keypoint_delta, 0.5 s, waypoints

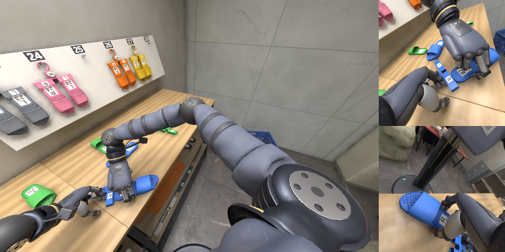R -238 524 228, -6 100 -3, 37 -1 -93, 49, tips 15 14 124, 23 79 125, 6 78 125, -10 43 56, -22 42 51. L -334 525 171, 26 96 6, 21 1 -98, 30, tips 15 -24 124, 24 -69 125, 6 -69 125, -10 -40 66, -21 -39 59. Base. Head -38 40. Camera 542, 0 64 77, 100 0 0

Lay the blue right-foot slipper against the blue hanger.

R486500494504501489495501511t500512498i500494500m500494499r500500500l500500500 L500500500502501495500501504t500500500i500500500m501499500r500500500l500500500 B500500500
